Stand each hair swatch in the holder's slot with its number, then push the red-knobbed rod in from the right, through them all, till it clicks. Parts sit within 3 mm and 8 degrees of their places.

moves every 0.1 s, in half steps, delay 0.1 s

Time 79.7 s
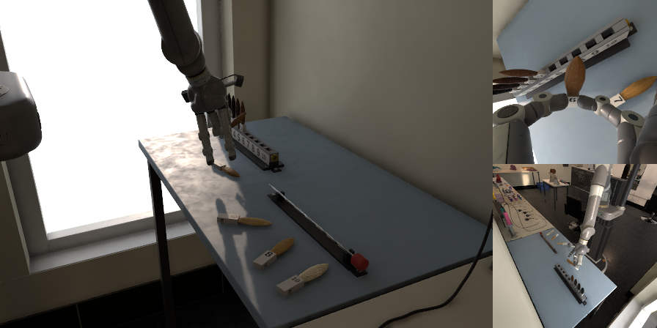C524 R489602547535585538497542409012t500478658i530626656m500514660r470626655e441458477

R517484501497494465500e474504523
R515486506494494464500
R513488508494494464500
R513490515492496465500
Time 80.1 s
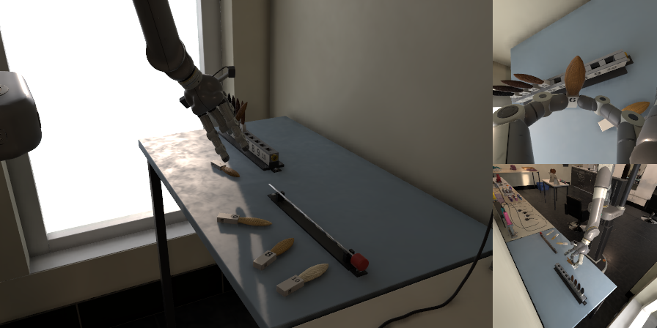C524 R494598547555574539514537408012t500478658i530626656m500514660r470626655e438458479

R511490520491496465500
R508490525490496463500
R508492525488496464500
R505494528487496466500
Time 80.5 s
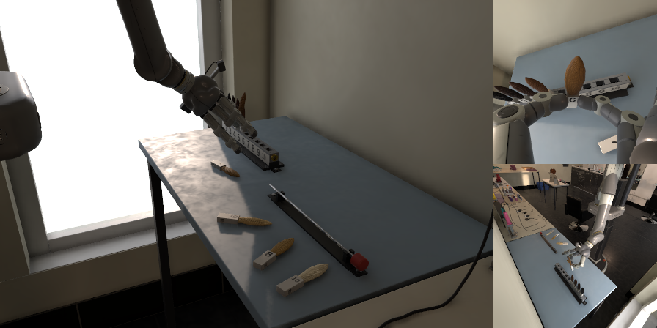C524 R496596551571560537526525407012t500478658i530626656m500514660r470626655e429463488

R504496530487496466500
R504498532485496467500
R504500532485496467500
R504502530485496467500
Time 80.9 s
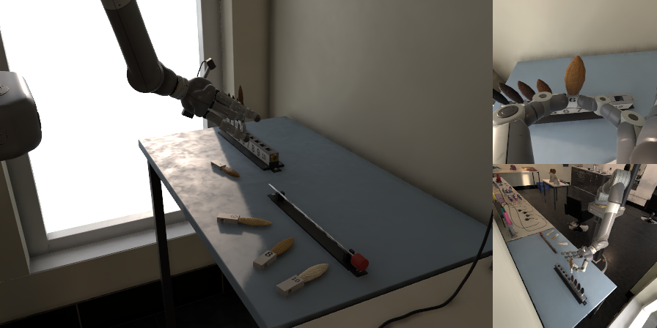C524 R498594558583545534534507406012t500478658i530626656m500514660r470626655e420472497

R503506528483496468500
R504512526485496473500
R505516522489496478500
R504508511494496487500
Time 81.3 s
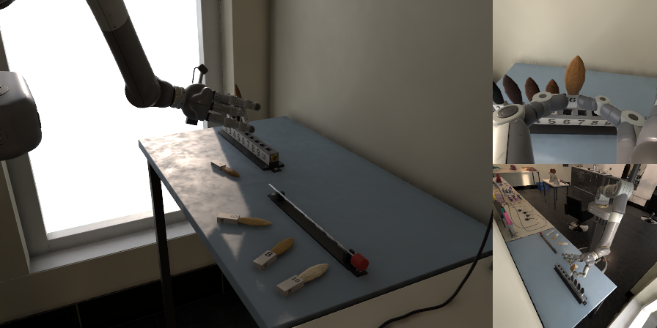C524 R499596564590530532537488408012t500478658i530626656m500514660r470626655e414485505

R501502504
hold
hold
R502520499499502498500
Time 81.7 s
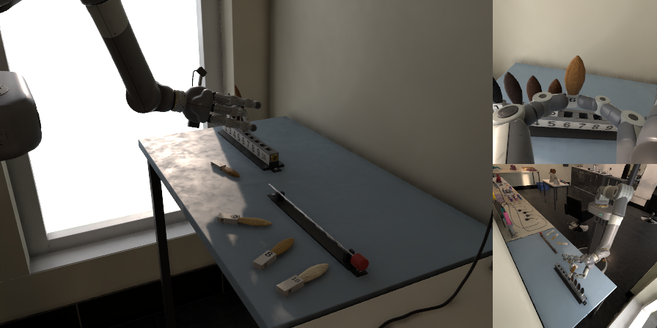C524 R499596565590527533538485409012t500478658i530626656m500514660r470626655e413489506

R501538497497504499500
R500536500
R500524500
R499514498
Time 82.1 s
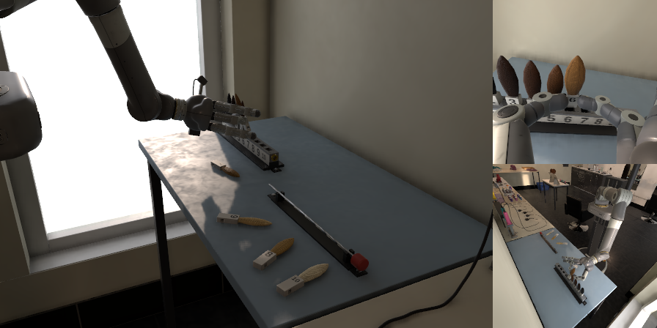C524 R499603565591527531536484408012t500478658i530626656m500514660r470626655e413495508

R500510500
R496506501
R496502501
R496500501501500504500
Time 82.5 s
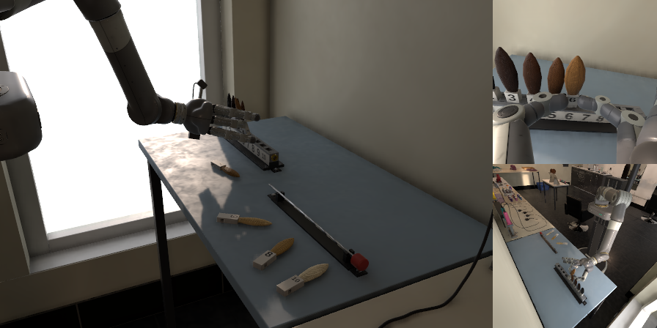C524 R499605565591527531536484408012t500478658i530626656m500514660r470626655e413497508

R498500501501500510500
R504498499503500520500
R510496499503500528500
R513498500501500534500
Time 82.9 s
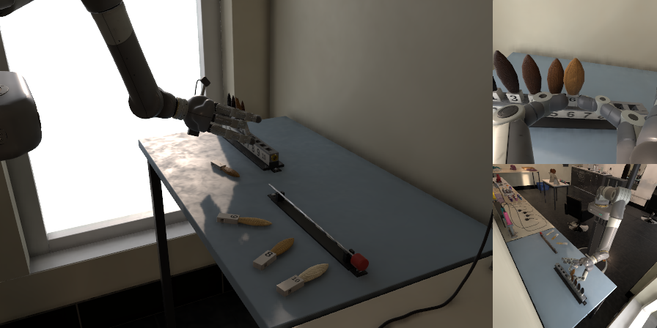C524 R499605565588536531537489408012t500478658i530626656m500514660r470626655e415493507

R513502500499500534500
R510504499498498526500
R506508498497496518500
R501510497494494521500
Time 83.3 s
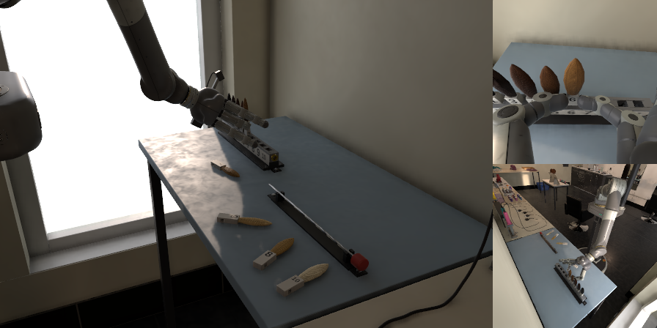C524 R501606565578554531539496408012t500478658i530626656m500514660r470626655e424483501

R501510497492492526500
R503508497492492528500
R501508497494492525500
R499504498497494516500
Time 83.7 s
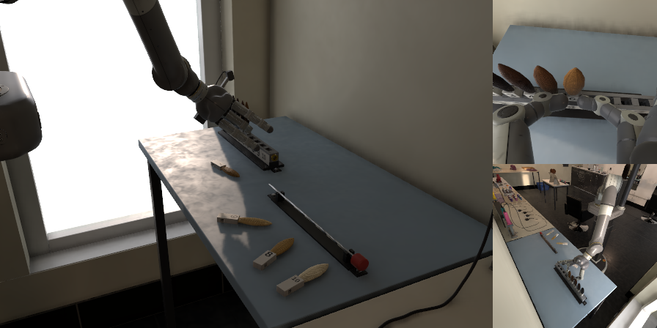C524 R502609565565569532545499410012t500478658i530626656m500514660r470626655e430479497

R497500499498498507500
hold
hold
R500502500t500508496m500488494
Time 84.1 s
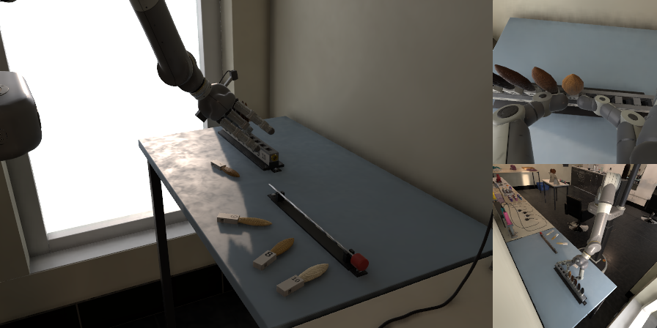C524 R501609565561572532546500411012t500478658i530626656m500513660r470626655e432477495

R499504498t500503499m500496498
Rt500499500m500501500
Rt500498500m500502500
Rt500496500m500504500
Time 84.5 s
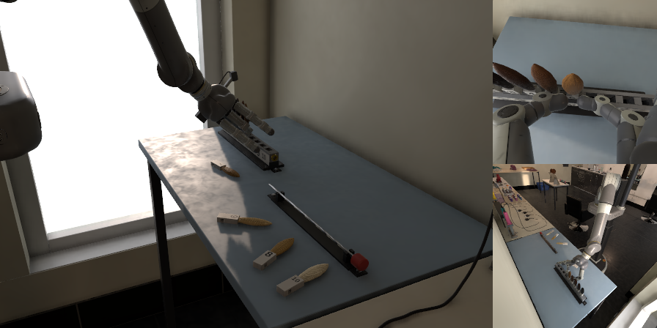C524 R501610565561572532546500411013t500478658i530626656m500514660r470626655e432477495

R500498500t500495500m500507500
Rt500499500i500499501m500507500r500499501
hold
hold
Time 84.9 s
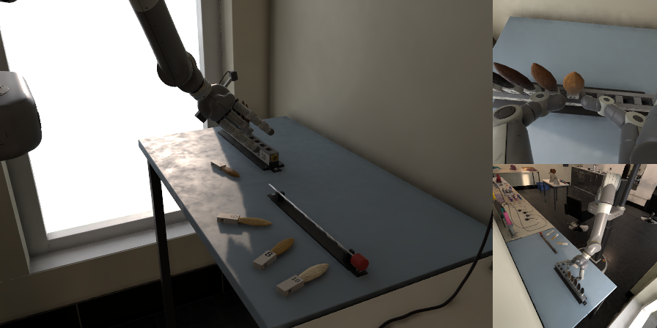C524 R501610565561572532546500411023t500474658i530625656m500520660r470626656e432477495

Rr500499501
Rt500501500
hold
hold
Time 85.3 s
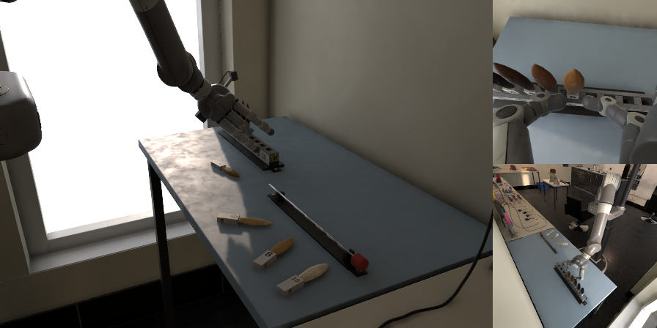C524 R501610565561572532546500411023t500475658i530625657m500522660r470625657e432477495

hold
R495500497t500496500m500504500
R487498494t500490500m500510500
R475492489
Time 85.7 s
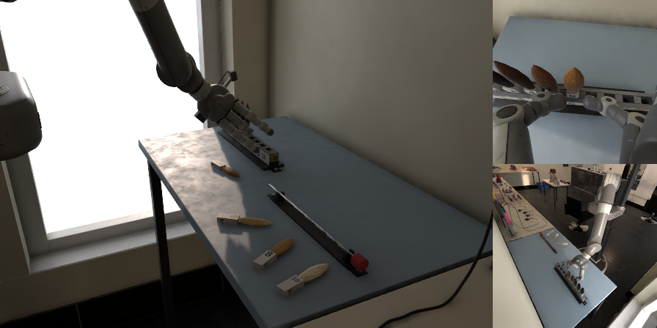C524 R500610564561572532546500411026t500474658i530625657m500524660r470625657e432477495

R470488485503502501500
R471482482508508510500
R473476477515514520500
R480474473519516525500
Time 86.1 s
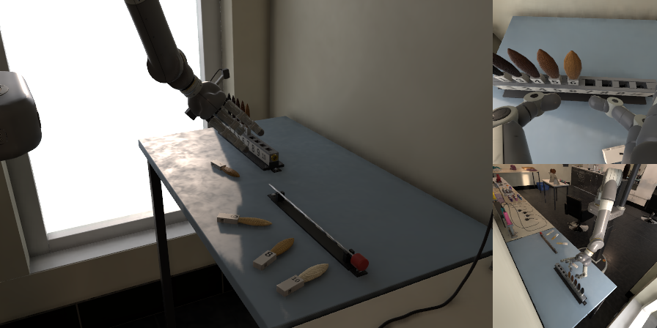C524 R494607561559574533542507410042t500466658i530625657m500532660r470625657e431472493

R487476468518516528500
R491480467518516528500
R492486465516518528500
R494492462514518529500
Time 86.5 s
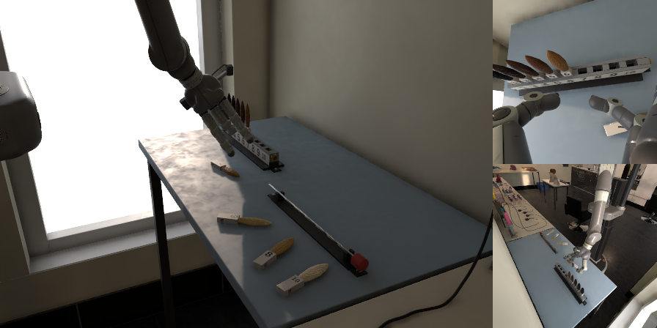C524 R490602554548580537527527407043t500466658i530625657m500532660r470625657e438462483

R492496465514518529500
R492502465512520530500
R492506465508520531500
R492508469506520532500
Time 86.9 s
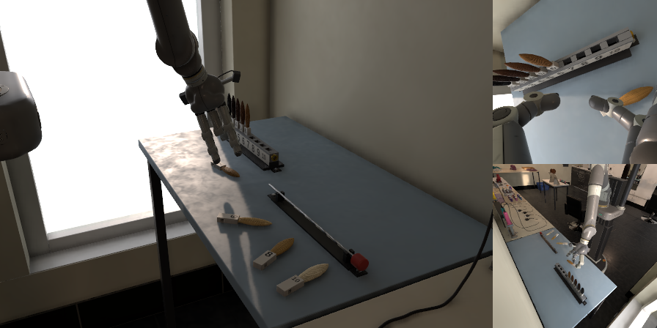C524 R488602546535586538505539408043t500466658i530625657m500532660r470625657e446458473

R492510469506520532500
R494514470504518530500
R495514472502518531500
R494512477502518531500
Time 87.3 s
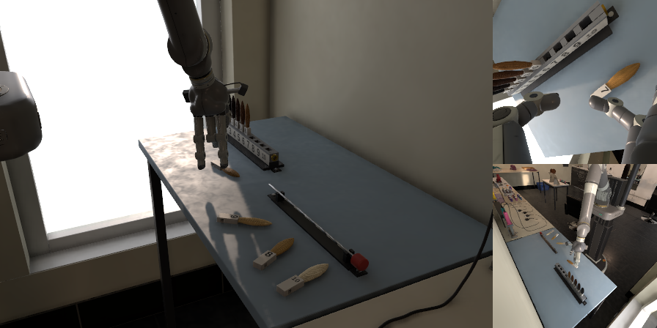C524 R487604539520591537481541411043t500466658i530625657m500532660r470625657e448456470

R495512478502518531500
R499514479500518532500
R500514481498518532500
R499514484496518533500
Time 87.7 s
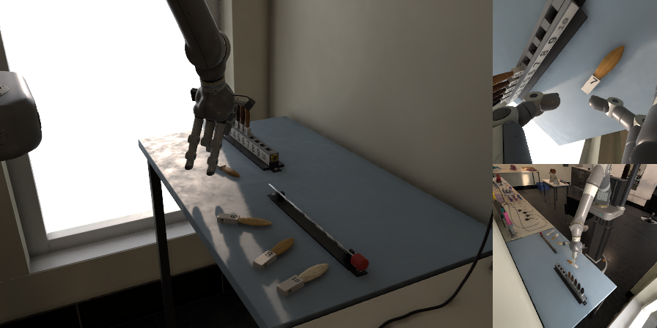C524 R485607535503593536459534415043t500466658i530625657m500532660r470625657e443458476

R499516484496518533500
R502514487498518532500
R503514489497518530500
R503514491496516531500
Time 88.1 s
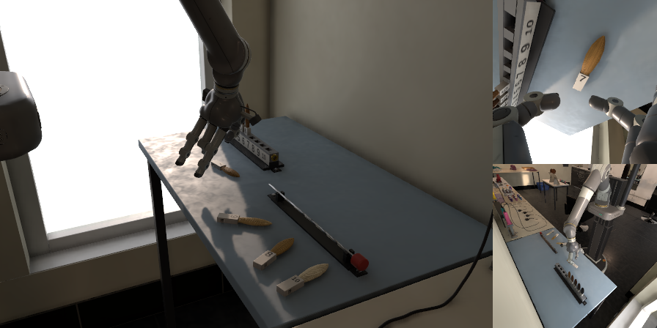C524 R485610531485593535440519422043t500466658i530625657m500532660r470625657e446464479

R503514491496516531500
R504514492496518533500
R503514495496518533500
R503514495496518531500
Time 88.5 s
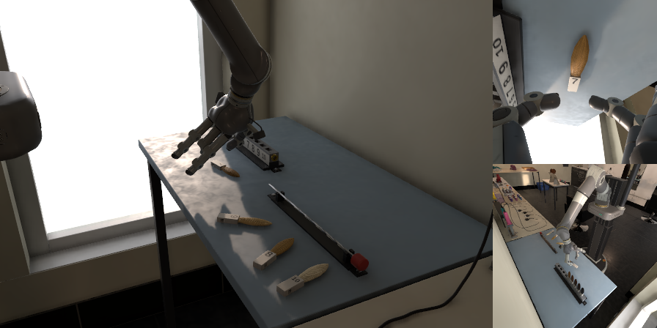C524 R485613530467588534427499431043t500466658i530625657m500532660r470625657e453473480

R503514497497518528500
R501510497499510517500
R500504500
R500498500500500500500
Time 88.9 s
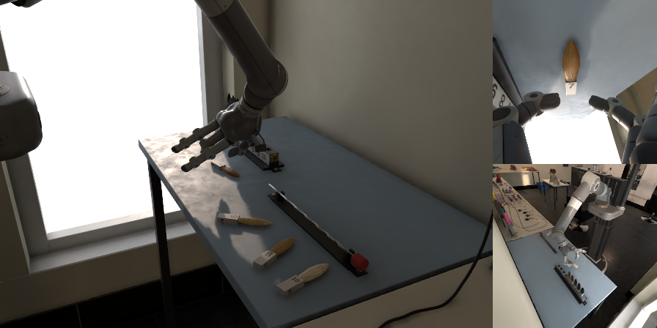C524 R485616529456582536422485439043t500466658i530625657m500532660r470625657e459481479

hold
R500500500
hold
R500504500t500507500m500496500
R501520502t500514500m500488500
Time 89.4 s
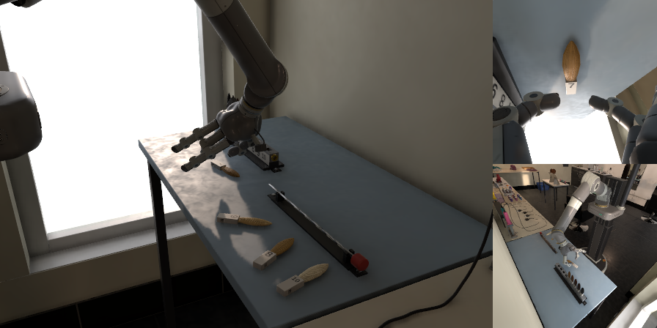C524 R485616529456582536422485439043t500466658i530625657m500532660r470625657e459481479

R503534503t500514500
R501532502m500488500
R500522500t500507500m500495500
R497512499t500506500m500495500
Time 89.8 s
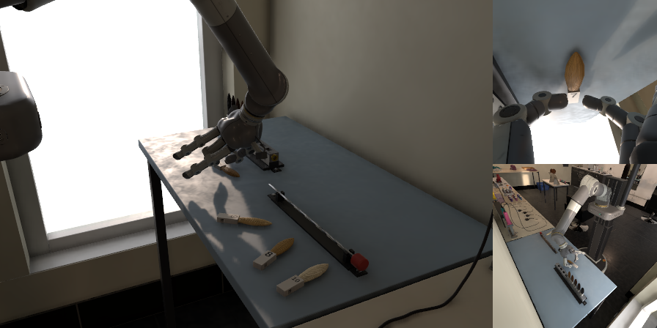C524 R486621530456582536422485439019t500478658i530625657m500520660r470625657e460486480

Rt500495499m500499500
Rt500498498i500497502m500493497r500497502
Rt500501496i500493506m500487493r500493506
Rt500506496i500493506m500487494r500493506
